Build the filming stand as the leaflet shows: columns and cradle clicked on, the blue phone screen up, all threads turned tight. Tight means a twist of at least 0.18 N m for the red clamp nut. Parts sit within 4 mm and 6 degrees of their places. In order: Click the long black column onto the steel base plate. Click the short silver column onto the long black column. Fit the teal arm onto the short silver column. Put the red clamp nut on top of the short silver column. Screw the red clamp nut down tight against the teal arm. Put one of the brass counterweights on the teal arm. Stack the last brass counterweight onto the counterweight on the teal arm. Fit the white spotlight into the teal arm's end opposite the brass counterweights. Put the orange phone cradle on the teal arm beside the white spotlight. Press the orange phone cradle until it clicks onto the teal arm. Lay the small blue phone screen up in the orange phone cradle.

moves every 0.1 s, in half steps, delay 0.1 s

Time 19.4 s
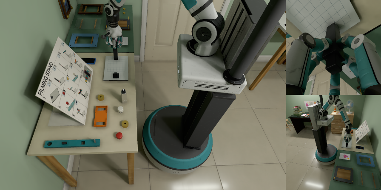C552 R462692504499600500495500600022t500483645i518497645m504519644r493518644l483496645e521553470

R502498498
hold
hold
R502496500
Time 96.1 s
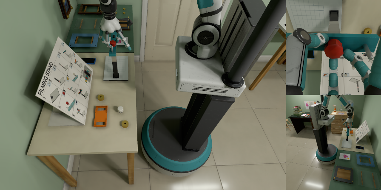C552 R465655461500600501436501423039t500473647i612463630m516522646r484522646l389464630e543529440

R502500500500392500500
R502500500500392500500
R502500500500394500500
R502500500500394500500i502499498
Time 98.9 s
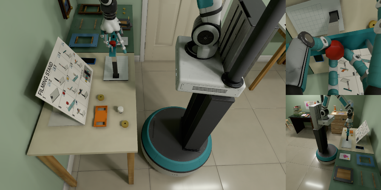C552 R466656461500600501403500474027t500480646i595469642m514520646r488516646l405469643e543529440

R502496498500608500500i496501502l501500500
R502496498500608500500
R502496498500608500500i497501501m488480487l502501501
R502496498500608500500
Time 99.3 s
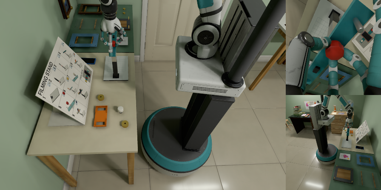C552 R466656461501600500414501551027t500480646i591470644m514519646r488516646l407470643e543529440

R500496498500606502500
R500496498500606502500
R500496498500608500500
R500496498500608500500
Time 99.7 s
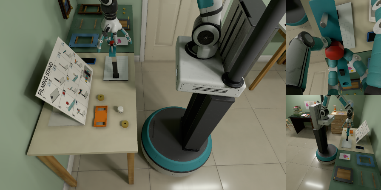C552 R467656461501600500475500597027t500480646i590471645m514519646r488516646l409471645e543529440

R498496498500608500500
R498496498500606502500
R498496500500606502500
R498496500500608500500
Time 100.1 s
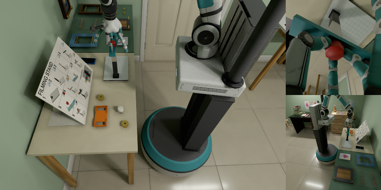C552 R466656460500600500551500586027t500480646i590471645m514519646r488516646l409471645e543529440

R498496500500608500500
R498496500500608502500
R498496502500606502500i499500501m488479487r513485489l501500500
R498496502500604500500
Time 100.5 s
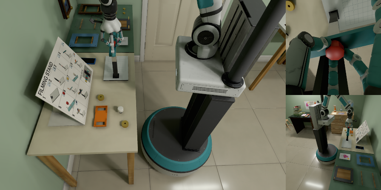C552 R466656460500600499594500533027t500480646i590471645m514519646r488516646l409471645e543529440

R498496502500572500500l502500500
R500496502500530500500
hold
hold
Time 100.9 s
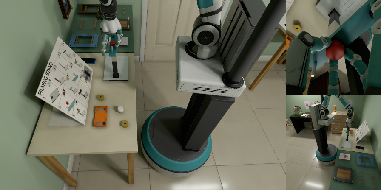C552 R466656460500600499600500491027t500481646i589471645m515519647r489517646l411471645e542529440

R500494504502496502500t500514492m492487493r507490494
R498494504502492502500t500502499m498498499r501498499
R498494504500486502500t500499500m501500500r500501500
R500494504500474502500
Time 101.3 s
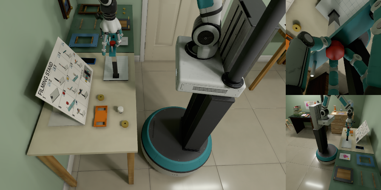C552 R466655460500600500600500496030t500479646i589471645m515521647r487518647l411471645e543529440

R502496502500442502500t500499499m501499499r501500499
R504496502500410500500t500499500m500500499r501500499
R504496502500396500500t500496500i502500499m502503500r500502499l498500499
R502496502500392500500t500496500r500502499
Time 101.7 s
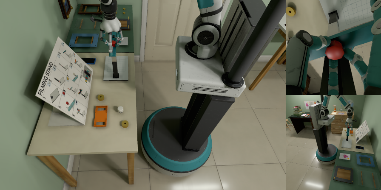C552 R466655461499600500586500551034t500477646i589471645m517521647r485520647l411471645e543529439

R502498502500392500500m501502500
R504498502500392500500t500499500m499500500r501501499
R504498502500392500500m499499500
R504496502500392500500r501500499
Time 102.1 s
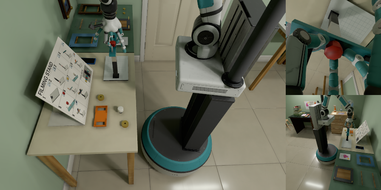C552 R466655461500600500524500597038t500475646i591471645m517523647r486522646l410471644e544529439

R504498502500392500500r500499500
R504498504500392500500
R502498504500394500500i505498497r499500501l495498498
R502496502500394498500t500499501i513496492r499501501l487495493
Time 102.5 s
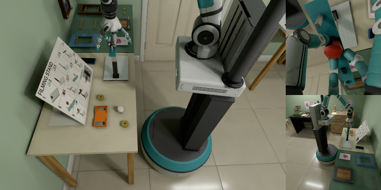C552 R466654461500600500447500585037t500475646i592470644m517522647r486521646l408470643e544529440

R502496502500392498500i513496492r499501501l487496492
R502498502500392500500i511496492l488496492
R502498502500392500500t500499500i509497493r499500500l491497493
R502498502500392500500i508497494m499500500r499500500l493498494
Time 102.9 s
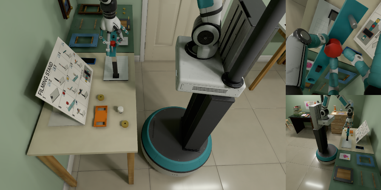C552 R466654461501600500402501522038t500473646i606465635m517522647r485522646l393465634e543529440

R500498502498392500500i506498495l495498496
R500500502500392500500l496499497
R500500502500392500500
R502500500500392500500i501500499
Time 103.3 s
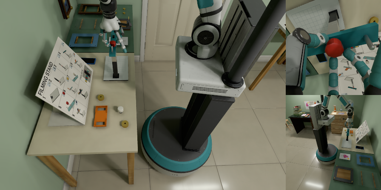C552 R466654461501600500416501445039t500473646i612464630m516522647r484522646l387463629e543529440

R502500500500394500500
R502500500500394500500
R500500500500392500500
R500500500500392500500
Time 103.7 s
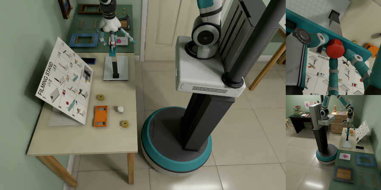C552 R465655461501600501480501402039t500473646i612464629m516522647r484522646l388464630e543529440

R502498500500392500500
R504498500500392500500
R504500500500392500500
R502500500500392500500
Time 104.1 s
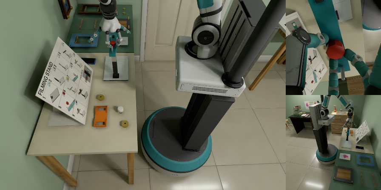C552 R465655461500600501556501417039t500473646i612464629m516522647r484522646l388464630e543529440

R502500500500412500500
R502498500500454500500
hold
hold
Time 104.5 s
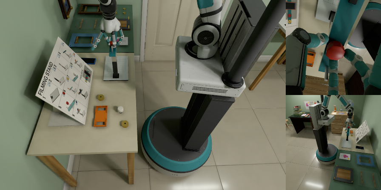C552 R465655461500600501584500446039t500473646i612464629m516522647r484522646l388464630e543529439

hold
R504500500498504502500t500503500m498497500r502498500
R504502500496510502500t500504500m497495500r503496500
R504502500498518500500t500504500m497495500
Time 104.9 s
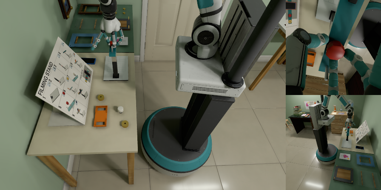C552 R466655461499600500582500443035t500475646i612464629m515520647r485520647l388464630e543529440

R502500502500530500500t500504500m499499499r503496500
R500498502500560500500t500504500r503496500
R500498502500590500500t500505500r500499500
R502500502500604500500t500506496i499500501m493493496r503494496
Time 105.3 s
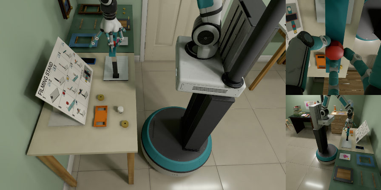C552 R465655461500600500552500415030t500479647i612464629m516520647r488518647l388464630e543529440

R502500502500606500500t500515490i495501504m488485491r508487491l503501503
R504498502500608500500t500523484i494502505m483479486r513481486l506502505
R502496502500608500500t500523486i494502505r513483488l508502507
R502496502500606500500t500522486i494502505m485482487l506502505
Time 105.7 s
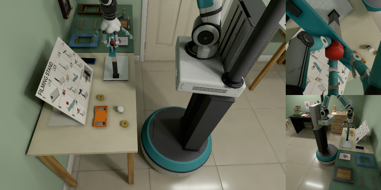C552 R466656461500600500476500403026t500480645i607465634m514518646r488516646l393465634e543529440

R502496502500606502500i494502505l506502505
R504496502500608502500i494502504l505502504
R504496502500608500500i494502504
R502496500500608500500i494502504
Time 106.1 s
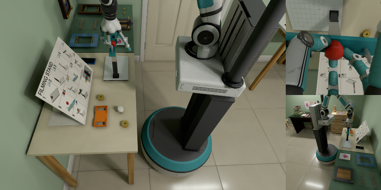C552 R466656461500600500414500449026t500480645i600468639m514518646r488516646l399467639e543529440

R502496500500608500500i493502504r514484488
R504496500500606500500i493502504m485482488
R504496500500606500500
R502496500500608500500i495502502l501500500
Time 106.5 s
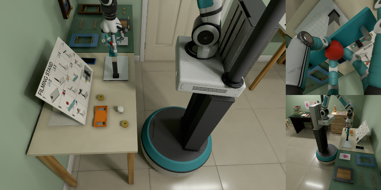C552 R466656461500600501403500525026t500480645i592470644m514518646r488516646l400468640e543529440

R502496498500608500500
R502496498500608500500
R502496498500606500500l504501502
R502496498500606500500l506502503
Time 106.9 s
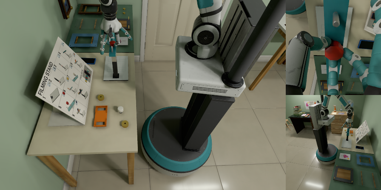C552 R466656461501600500450500586026t500480645i589471645m514518646r488516646l402468640e543529440

R502496498500608500500
R502496498500608500500r515484488l505502503
R500496498500608500500l505502502
R500498498500608500500
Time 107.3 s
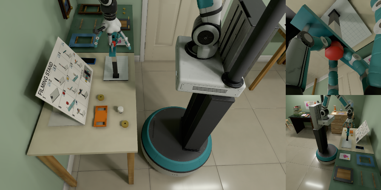C552 R466656461501600500526500596026t500480645i589471645m514518647r488517646l409470644e542529440

R500498500500606502500
R500496500500606502500
R500496500500608500500
R500496500500608500500
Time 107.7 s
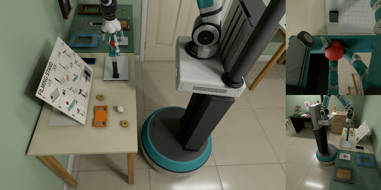C552 R466656460501600500587500549027t500480645i589471645m514518647r488517646l411471645e542530440

R500496500500608502500
R500496500500588502500
R500496500498546502500t500521487m484481486
hold
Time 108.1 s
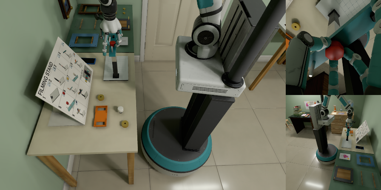C552 R466656460500600499600500492026t500480645i589471645m515518647r489517646l411471645e542529440

R502496502500500500500
hold
Rt500520488m484483487r513485489l500500501
R500496500500498502500t500511494m491490494r508492494
